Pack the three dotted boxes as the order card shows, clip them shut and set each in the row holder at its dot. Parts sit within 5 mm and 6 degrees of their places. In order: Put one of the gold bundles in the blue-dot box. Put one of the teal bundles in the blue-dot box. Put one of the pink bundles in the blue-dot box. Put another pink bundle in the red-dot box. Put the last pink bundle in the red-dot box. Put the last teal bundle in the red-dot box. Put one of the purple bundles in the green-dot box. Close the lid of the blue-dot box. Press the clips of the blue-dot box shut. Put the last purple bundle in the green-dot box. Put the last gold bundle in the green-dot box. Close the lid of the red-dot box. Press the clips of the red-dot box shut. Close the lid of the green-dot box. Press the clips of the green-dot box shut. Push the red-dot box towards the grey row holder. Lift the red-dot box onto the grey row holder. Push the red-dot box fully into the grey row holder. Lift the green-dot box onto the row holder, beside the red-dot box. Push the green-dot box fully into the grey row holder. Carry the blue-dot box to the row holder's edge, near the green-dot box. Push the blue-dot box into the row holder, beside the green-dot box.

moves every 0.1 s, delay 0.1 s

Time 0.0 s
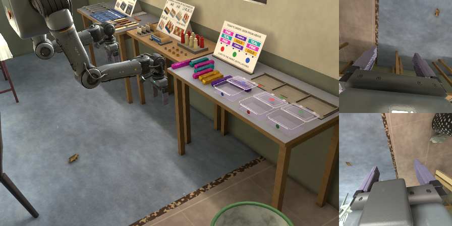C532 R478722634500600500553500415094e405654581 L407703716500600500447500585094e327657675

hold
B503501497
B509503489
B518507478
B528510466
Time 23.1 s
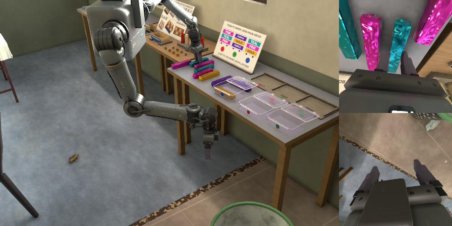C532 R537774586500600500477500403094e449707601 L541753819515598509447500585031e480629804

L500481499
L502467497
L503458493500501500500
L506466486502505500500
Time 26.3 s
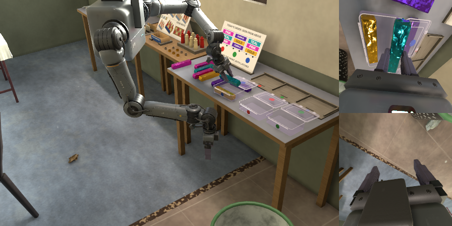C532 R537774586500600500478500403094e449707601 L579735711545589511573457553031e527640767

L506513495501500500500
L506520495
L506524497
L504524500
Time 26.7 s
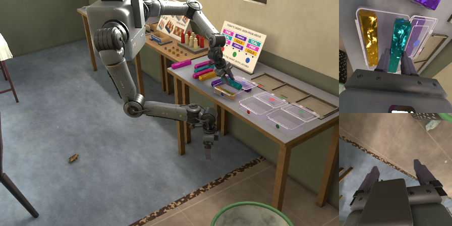C532 R537774586500600500477500403094e449707601 L582742709545589512573456553031e529643764

L502521501e501508494
L501515501e501504496
L501510500500500499510
L500506501500500500505
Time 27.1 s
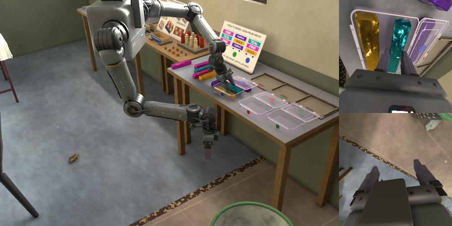C532 R537774586500600500477500403094e449707601 L583750709545589512573456553031e529647761

hold
hold
hold
hold
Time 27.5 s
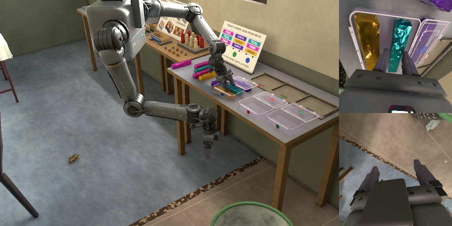C532 R537774586500600500477500403094e449707601 L583751709545589512573456553036e529648761

hold
hold
L500496500500499500500
L501493501
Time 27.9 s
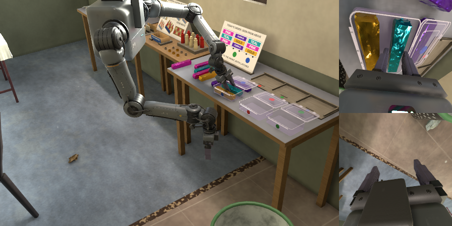C532 R537774586500600500477500403094e449707601 L583751709545589512573456553036e529648761

L505494503
L507497506
L506497504
L502494502
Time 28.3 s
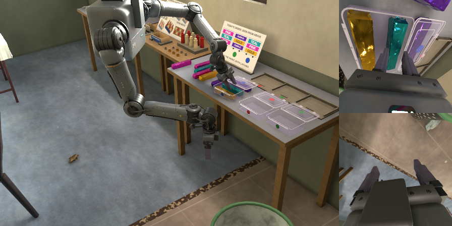C532 R537774586500600500477500403094e449707601 L585749711545589512572456554036e529646762

L498489502
L495484506499499500505
L491480515499498500500
L487480523499496501500
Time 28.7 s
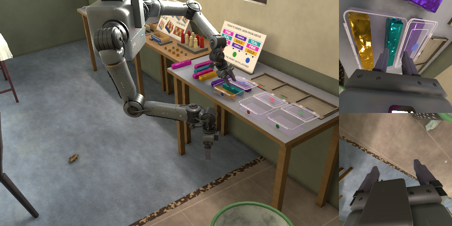C532 R537774586500600500477500403094e449707601 L584743713545589512572457555036e528644765

L487487527497490502500e488489520
L488496529495485503500
L487500533495483504500
L485501537495483504500
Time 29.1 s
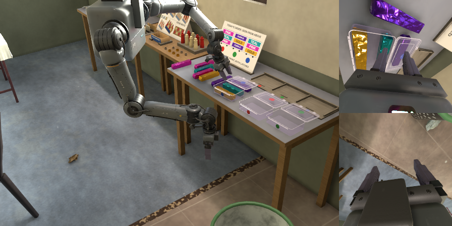C532 R537774586500600500477500403094e449707601 L579738726539591514563462568041e523640774

L484501539494483503500
L483501540494483503500
L484501540495483504500
L484501539495483504500
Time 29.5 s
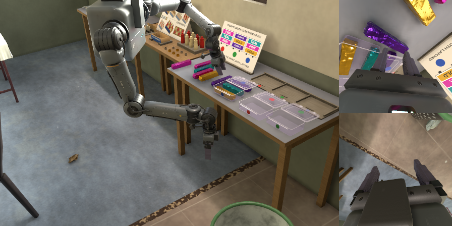C532 R537774587500600500478500403094e449707601 L572739743530594516544472585041e514638784

L484501539495483504500
L484501539494483504500
L484501539494483503500
L484501539495483503500
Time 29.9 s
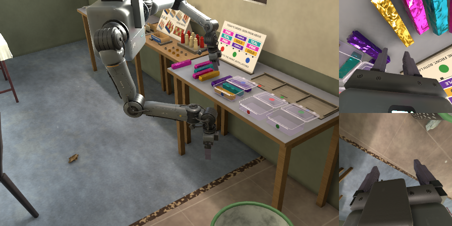C532 R537774586500600500477500403094e449707601 L566739761520597514522481596041e504636792

L484501539495483504500
L485501538495483504500
L485501538495483504500
L484500538494483503500
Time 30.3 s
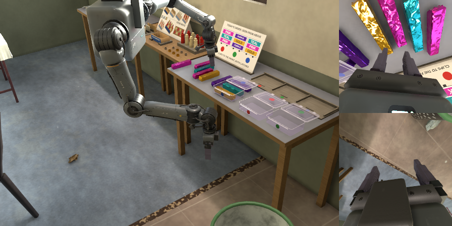C532 R537774586500600500477500403094e449707601 L560740778511599511497489599041e496633797

L484500538494483503500
L484501538495483504500
L487501533495484504500
L489502527495484503500
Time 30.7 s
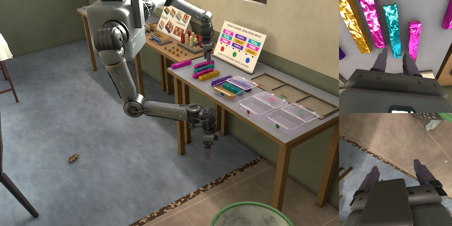C532 R537774587500600500477500403094e449707601 L553740795503600505472496596041e490631800

L489508524496486502500
L489515523498489501500
L492518516499492501500
L496517509500494500500
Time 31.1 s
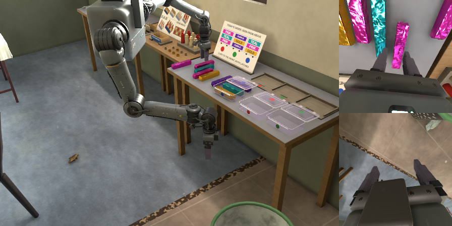C532 R537774587500600500477500403094e449707601 L549744806500600500454500589041e489632801

L499510503
L499503501500499500500
hold
hold
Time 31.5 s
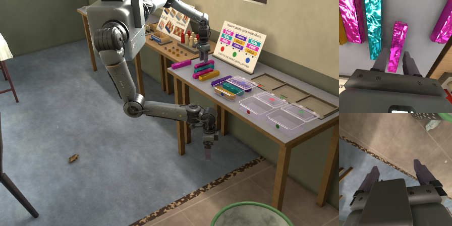C532 R537774586500600500477500403094e449707601 L549748807500600500450500587041e490633800

L501504501
L502508501501499500500
L503509501e508500496
L503509501e507500496
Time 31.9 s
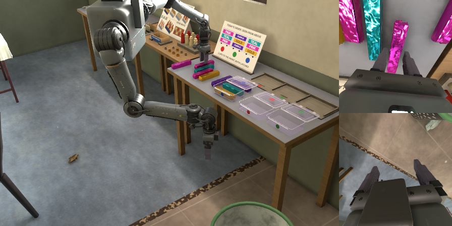C532 R537774587500600500477500403094e449707601 L549750807500600500449500586041e491634800

hold
L499502500500500500500
L499500500500500500487
hold
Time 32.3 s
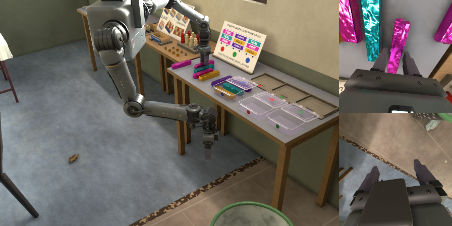C532 R537774587500600500478500403094e449707601 L550752808500600501449500586041e493635799

hold
hold
hold
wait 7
L500493500
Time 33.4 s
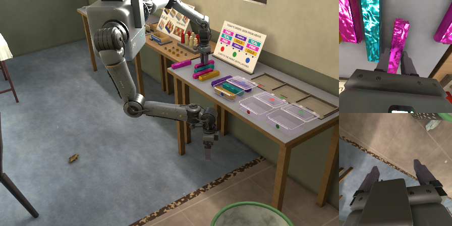C532 R537774586500600500477500403094e449707601 L550752808500600500449500586031e493635799

L500483499
L501469498
L502460496
L504466488500504500500
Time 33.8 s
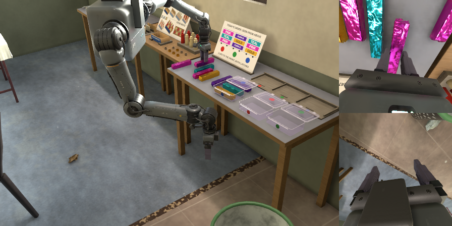C532 R537774586500600500477500403094e449707601 L550745807500600501449500586031e490632800

L507479478500510500500
L510490469500514500500
L512496465500516500500
L512499462500517500500
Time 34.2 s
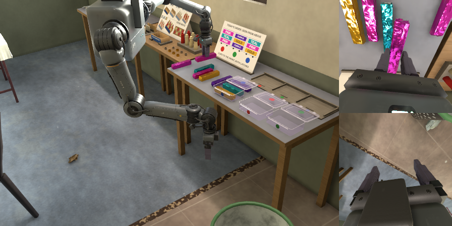C532 R537774586500600500477500403094e449707601 L552734798501600501461500592031e488629802

L513500460499517501500
L513500459499517501500
L513500459500518500500
L513500460500518500500
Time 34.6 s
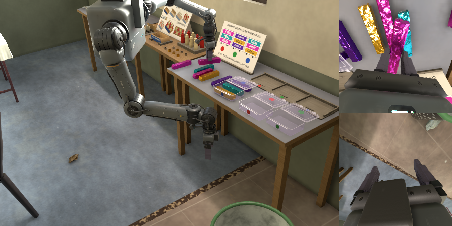C532 R537774586500600500477500403094e449707601 L557734780500600500486500599031e494631798

L513500460500517500500
L513499459500517500500e523502487
L513499459499517500500
L514499459499518500500
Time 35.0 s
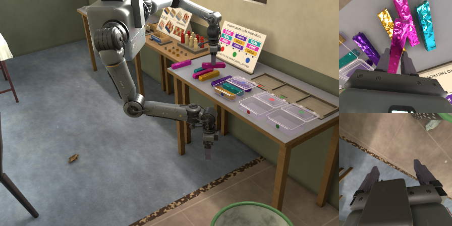C532 R537774586500600500477500403094e449707601 L562734762500600501513499599031e503633793

L513500460500518500500
L513500460500517500500
L513500460500517500500
L513499459500517500500
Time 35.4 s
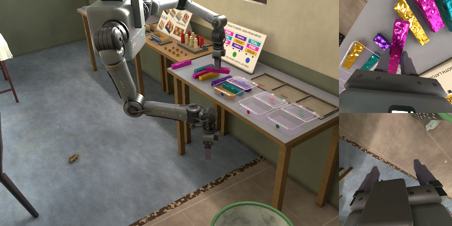C532 R537774586500600500477500403094e449707601 L567734744500600500539500592031e514635785

L513499459500517500500e525501475
L513500460500518500500e524499474
L513499460500518500500
L512499461500517500500
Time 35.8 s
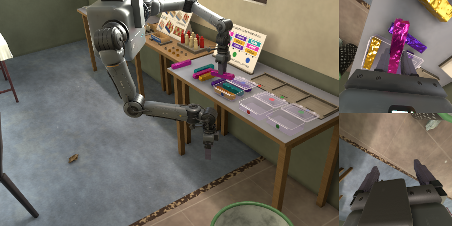C532 R537774586500600500477500403094e449707601 L572734726500600500562500578031e524636773

L512499463500515499500
L509500472500511500500
L506500482499508500500
L503500492
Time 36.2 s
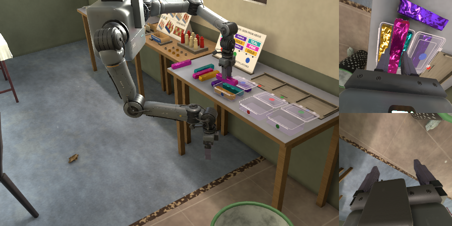C532 R537774586500600500477500403094e448707601 L576734710500600500578500563031e532637761

hold
hold
hold
L501506498501500500500
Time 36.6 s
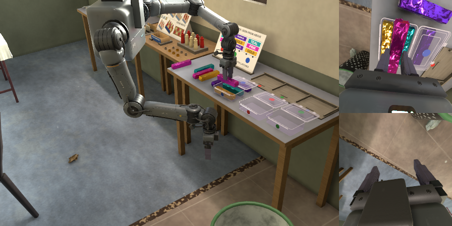C532 R537774586500600500477500403094e449707601 L577734708500600499580500560031e532637760

L503513496
L504520494
L504524494
L502524497
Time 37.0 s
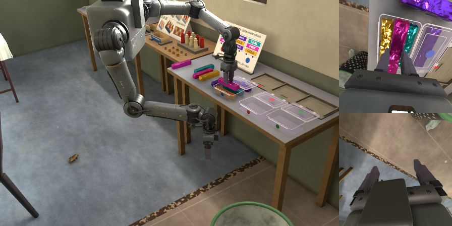C532 R537774586500600500477500403094e449707601 L578740706500600500580500560031e533640757

L501521499
L500516501
L500510501500500500510
L500505500500500500505
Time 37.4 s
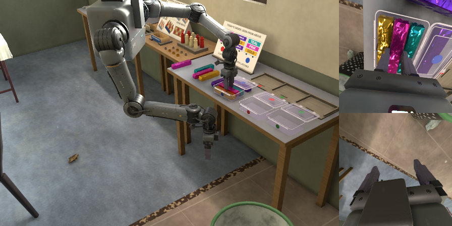C532 R537774586500600500477500403094e449707601 L578749706500600500580500560031e534645753

hold
hold
hold
hold
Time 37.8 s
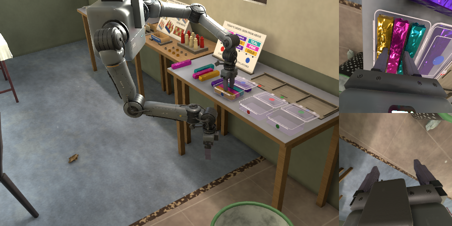C532 R537774586500600500477500403094e449707601 L578750706500600500580500560036e534646753

hold
hold
L501493501
L500484502
L495475509e497483515
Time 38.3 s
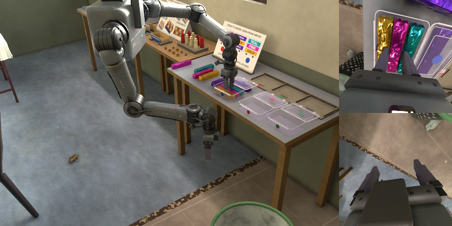C532 R537774586500600500477500403094e449707601 L578747706500600500580500560036e534645753

L488471517500500500505
L483479524500495500500
L479492528500489499500
L474499534499485499500
